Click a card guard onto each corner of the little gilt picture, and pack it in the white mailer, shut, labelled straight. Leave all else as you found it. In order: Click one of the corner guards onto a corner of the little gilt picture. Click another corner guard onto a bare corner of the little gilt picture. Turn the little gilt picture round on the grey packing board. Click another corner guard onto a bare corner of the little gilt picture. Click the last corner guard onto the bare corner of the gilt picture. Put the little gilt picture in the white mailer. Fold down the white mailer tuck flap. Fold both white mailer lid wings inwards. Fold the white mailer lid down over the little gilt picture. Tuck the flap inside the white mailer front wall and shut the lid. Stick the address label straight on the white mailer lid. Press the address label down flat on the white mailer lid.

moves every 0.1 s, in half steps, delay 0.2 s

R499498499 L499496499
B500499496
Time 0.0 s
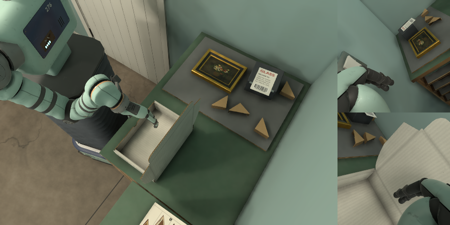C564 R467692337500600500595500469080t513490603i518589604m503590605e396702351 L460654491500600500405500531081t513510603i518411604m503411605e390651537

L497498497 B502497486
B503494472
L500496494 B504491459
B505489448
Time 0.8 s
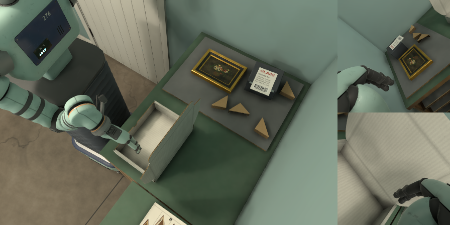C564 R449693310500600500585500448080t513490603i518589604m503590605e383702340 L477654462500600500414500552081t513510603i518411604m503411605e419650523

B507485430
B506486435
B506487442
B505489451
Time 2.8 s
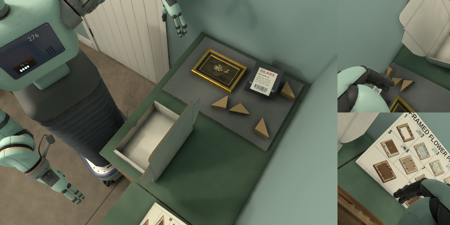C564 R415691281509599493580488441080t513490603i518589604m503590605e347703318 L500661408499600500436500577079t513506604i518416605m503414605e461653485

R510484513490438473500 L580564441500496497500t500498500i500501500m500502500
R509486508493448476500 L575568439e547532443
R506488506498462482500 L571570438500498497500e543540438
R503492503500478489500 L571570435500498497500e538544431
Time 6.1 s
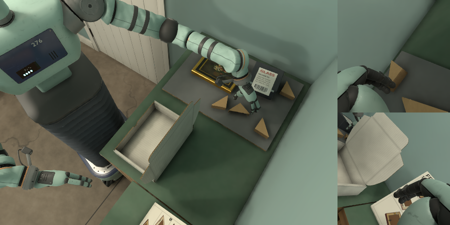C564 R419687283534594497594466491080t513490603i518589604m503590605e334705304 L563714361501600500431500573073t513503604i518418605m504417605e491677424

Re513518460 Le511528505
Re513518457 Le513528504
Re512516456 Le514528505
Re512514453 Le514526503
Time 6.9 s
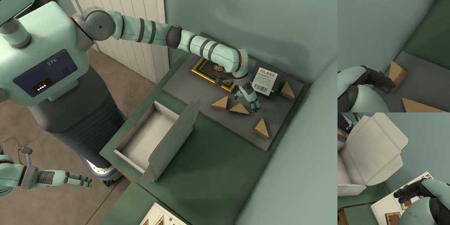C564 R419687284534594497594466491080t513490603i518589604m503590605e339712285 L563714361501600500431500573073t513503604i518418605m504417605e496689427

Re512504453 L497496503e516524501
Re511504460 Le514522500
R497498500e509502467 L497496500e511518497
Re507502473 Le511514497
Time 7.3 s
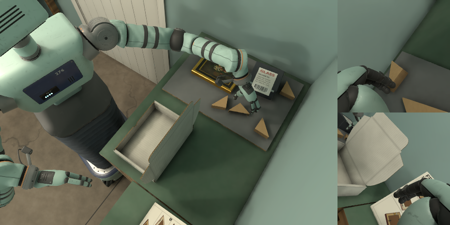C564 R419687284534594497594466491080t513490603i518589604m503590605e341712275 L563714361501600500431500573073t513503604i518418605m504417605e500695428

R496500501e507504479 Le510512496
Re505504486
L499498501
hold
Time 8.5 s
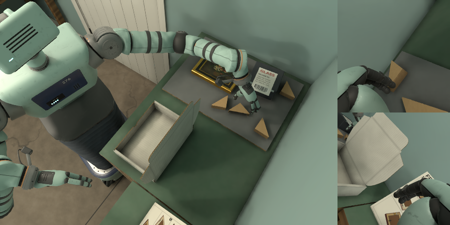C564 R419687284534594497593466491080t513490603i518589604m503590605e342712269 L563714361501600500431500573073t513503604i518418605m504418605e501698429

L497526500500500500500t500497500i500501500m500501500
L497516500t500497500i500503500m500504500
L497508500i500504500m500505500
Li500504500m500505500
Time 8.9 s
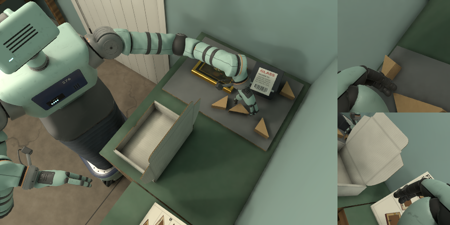C564 R419687284534594497593466491080t513490603i518589604m503590605e342712269 L563722361499600500431499572061t513496605i518423606m504423605e500701428

Lt500497500i500501500m500501500
hold
Lt500497500i500501500
Lm500501500
L499492501
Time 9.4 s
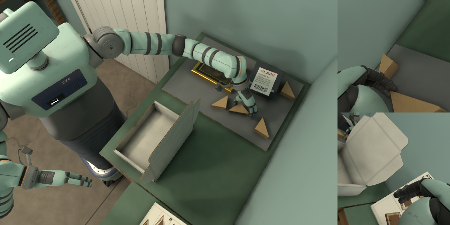C564 R419687284534594497593466491080t513490603i518589604m503590605e342712269 L563723361499600500431499572053t513493605i518427606m503427605e500701428

L499468501i500502500
L496442507
L485434538500494500500m500501500
L473438574500488500500t500497500e491474564
L468454597500486500500e476482582
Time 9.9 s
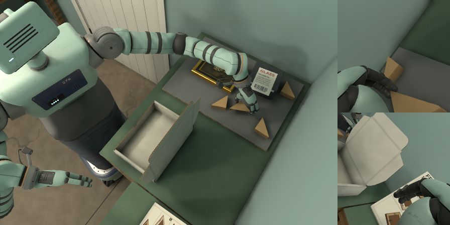C564 R419687283534594497594466491080t513490603i518589604m503590605e342712269 L563715362499600500430500572052t513493605i518428605m503428605e501696432

L465472605500486500500m500501500e465490585
L462484611501484501500e455502581
L461494612501484501500e450516572
L462496611501484501500e446518567
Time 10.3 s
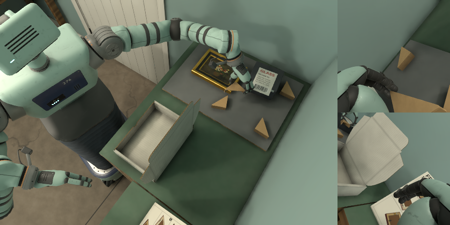C564 R419687284534594497593466491080t513490603i518589604m503590605e342712269 L556706384500600499423501564052t513492605i518428605m503428605e493695451

L462498611501482501500e443524559
L464500612501482501500
L464504612501484501500
L464516609501484501500
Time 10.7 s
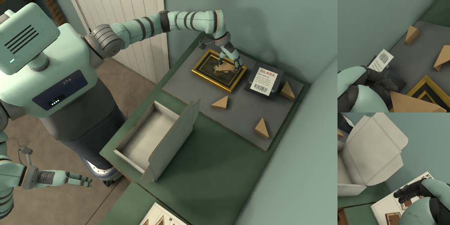C564 R419687284534594497593466491080t513490603i518589604m503590605e342712269 L548706408500600499415501553052t513492605i518428605m503428605e480700464

L465528605501484501500e435538529
L470530585503486500500e447536518
L478526563504490501500e461526512
L488514533
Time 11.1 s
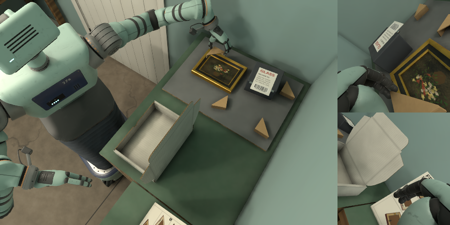C564 R419687284534594497593466491080t513490603i518589604m503590605e342713269 L541711431500600499410501543052t513492605i518428605m503428605e466708471

L495502511
hold
hold
L497514500
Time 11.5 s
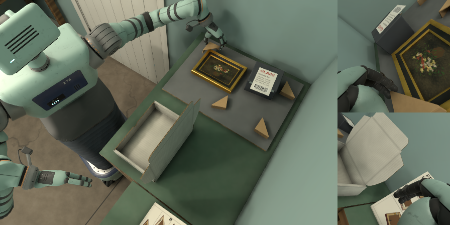C564 R419687284534594497594466491080t513490603i518589604m503590605e342712268 L539714437500600500409499540052t513492605i518428605m503428605e463710472

L499532499
L500528494
L498516493
L497506494
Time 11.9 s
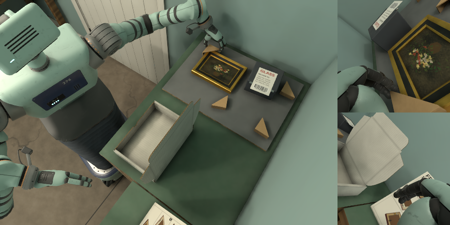C564 R419687284534594497594466491080t513490603i518589604m503590605e342712268 L539719437499600500409499540052t513492605i518428605m503428605e462713471

hold
hold
Lt500498500
Lt500499500i500501500
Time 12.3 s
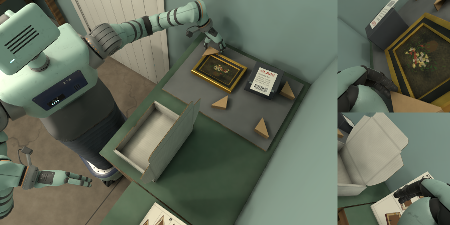C564 R419687284534594497593466491080t513490603i518589604m503590605e342712268 L539720436499600500409499540051t513492605i518428605m503428605e461714470

Lt500501500i500499500m500499500
L497498500t500501500i500498500m500498500
Lt500502500i500497500m500497500
Lt500503500i500497500m500497500
Lt500506500i500494500m500494500
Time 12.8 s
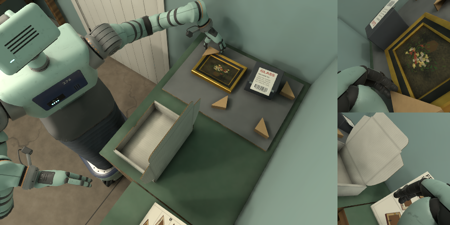C564 R419687284534594497593466491080t513490603i518589604m503590605e342712268 L539720436499600500409499540054t513493605i518427605m503427605e461714470

Lt500506500i500492500m500494500
Lt500505500i499493500
hold
L499496501i500501500
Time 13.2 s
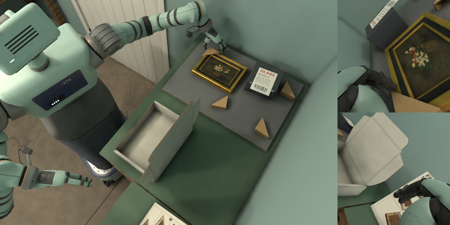C564 R419687284534594497594466491080t513490603i518589604m503590605e342712268 L539721436499600500409499540066t513499605i518419606m503421605e461714470

L499494501
L497490500499500499500
L497482500496500493500i500501500
L499478499494500489500i500501500
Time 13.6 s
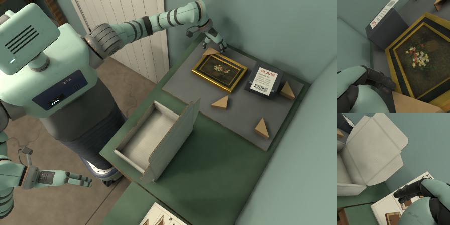C564 R419687284534594497594466491080t513490603i518589604m503590605e342712268 L539720436500600500409500540069t513501605i518419606m503420605e461714470

L517482491493500485500
L534488485493498482500e518530464
L525502488496498487500
L507514496
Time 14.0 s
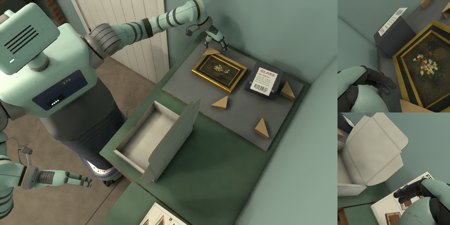C564 R419687284534594497593466491080t513490603i518589604m503590605e342712269 L544717434511599495409512540068t513501605i518420606m503420605e463718466

L497516500
L496518501
L497520503
L500522503
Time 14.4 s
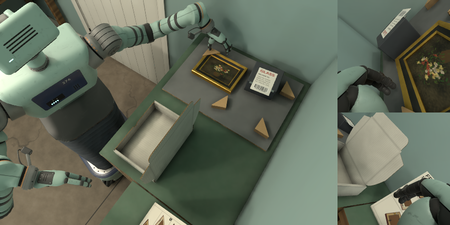C564 R418687283534594497593465491080t513490603i518589604m503590605e342713269 L545719433512599495409514539068t511500604i518420606m503420605e463720465

Lt502501500
L501522504t503502500
Lt504502500
hold
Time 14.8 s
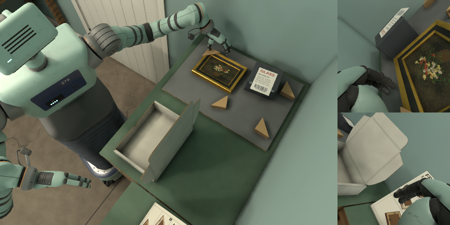C564 R418687283534594497593465491080t513490603i518589604m503590605e342713269 L545719433511599495409512540067t510500604i518420606m503420605e463720465

L500514506t505505501i500498500m500498500
L500484506t505506501i500497500m500497500
L500448500t505507500e514478508
L505418474496504496500t501502499
L513412443499510499500t498499500
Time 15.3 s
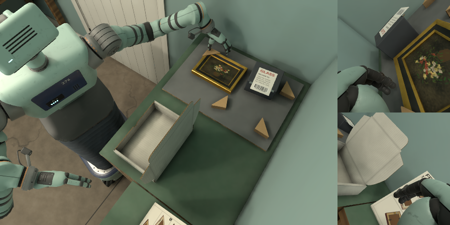C564 R419687283534594497594466491080t513490603i518589604m503590605e342713269 L545716433511599495409512539074t514505605i518417606m503418605e464717466

L524428415501512501500
L534452396501514501500t498499500e576442468
L538472386501516501500e573454454
L538482383501516501500e567454448
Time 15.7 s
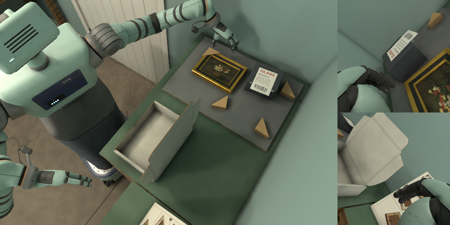C564 R418687284534594497593466491080t513490603i518589604m503590605e342713269 L550700419510599494412512546075t513505605i518417606m503417605e479702464

L536488385501516501500e564456440
L536492385501516501500e560458433
L536494382500516503500e557464421
L538494383501518501500e554474407
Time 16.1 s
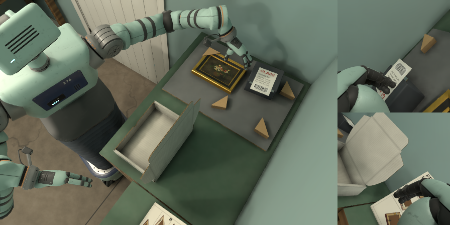C564 R419687284534594497594466491080t513490603i518589604m503590605e342712268 L559698393507600496418508557074t513504605i518417606m503417605e494691451

L538496383501518501500e548486393
L538498383500516500500e540496381
L538504383500516500500e530502368
L535516383501516501500
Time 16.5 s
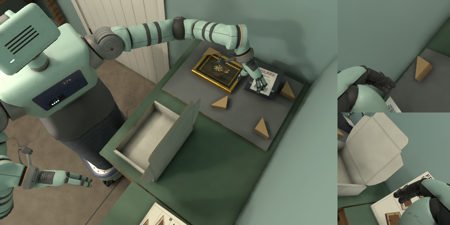C564 R419687284534594497594466491080t513490603i518589604m503590605e342712268 L568697367504600497426505567074t513504605i518417606m503417605e505687429

L532532386503516500500
L529546398501514499500
L516558435501508499500
L502560475
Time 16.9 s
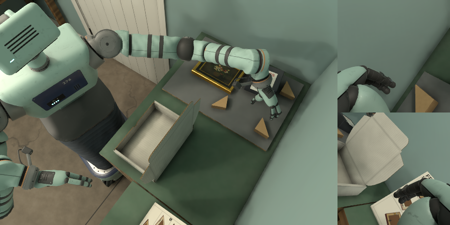C564 R419687283534594497594466491080t513490603i518589604m503590605e342712269 L577703343501600498434502575074t513504605i518417606m503417605e507684400

L497538497
L497510503499502499500
hold
hold
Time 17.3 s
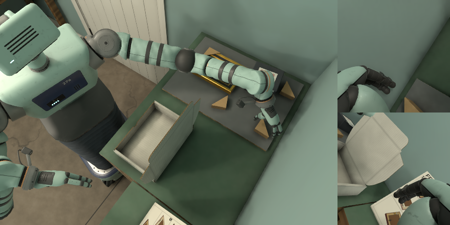C564 R419687284534594497593466491080t513490603i518589604m503590605e342712269 L579713337502600499436502577074t513504605i518417606m503417605e506687398

hold
hold
hold
L494496503
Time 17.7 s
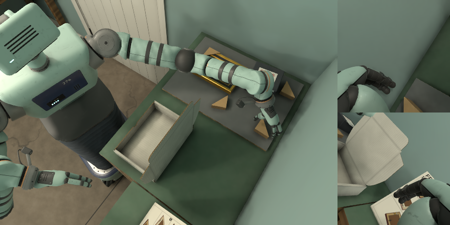C564 R419687283534594497593466491080t513490603i518589604m503590605e342712269 L579713337502600499436502577074t513504605i518417606m503417605e506687397

hold
hold
hold
L497514497501498501500t500495500i500505500m500505500
L499534496503498503500t500490500i500510500m500511500
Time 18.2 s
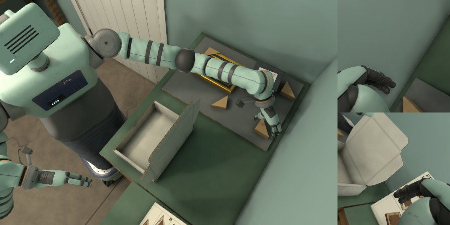C564 R419687284534594497593466491080t513490603i518589604m503590605e342712269 L578713337502600499436502577074t513504605i518417606m503417605e506688398

L497534497t500489500i500510500
L497524500t500499500i500499500m501500500
L497516503t500499500i500500499m501500500
L496508501t500498500i500503500m500502500
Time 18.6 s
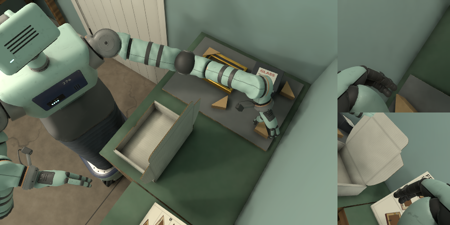C564 R419687283534594497594466491080t513490603i518589604m503590605e342712269 L579720336500600500436500576055t513495605i518427606m503427605e505690396

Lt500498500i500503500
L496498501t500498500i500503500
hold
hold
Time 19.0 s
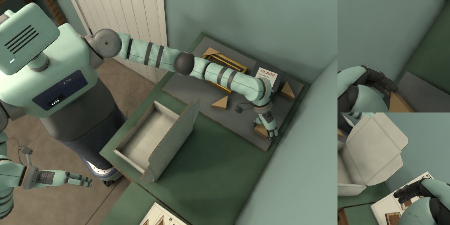C564 R419687284534594497593466491080t513490603i518589604m503590605e342712269 L579722336500600500436500576053t513494605i518428606m503428606e505691396

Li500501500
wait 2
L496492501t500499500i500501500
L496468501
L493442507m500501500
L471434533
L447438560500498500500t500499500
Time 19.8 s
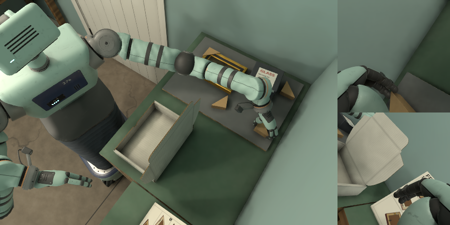C564 R419687283534594497594466491080t513490603i518589604m503590605e342712269 L578718337500600500436500576052t513494605i518429605m503428606e506688397

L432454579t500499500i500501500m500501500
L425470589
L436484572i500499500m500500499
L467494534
